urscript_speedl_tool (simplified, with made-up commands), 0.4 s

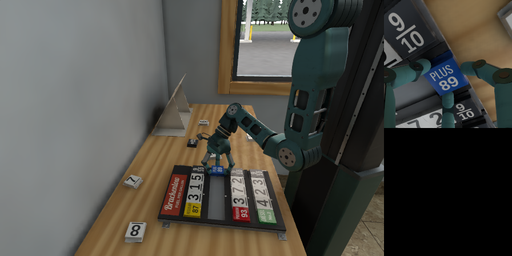R 98 542 672, 0 100 -1, 92 1 40, 51, tips 0 -37 152, 25 14 151, -31 18 152. Base. Camera 573, -1 47 89, 100 1 0

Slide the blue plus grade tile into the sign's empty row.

speedl(in_tool([-0.007, -0.008, -0.002, 0.00, -0.02, 0.00]), a=5)
rq_move(147)
set_thumb([0.000, -0.016, 0.001])
set_index([0.019, 0.012, 0.003])
set_middle([-0.015, 0.009, 0.002])
set_base([0.000, 0.000, 0.000])
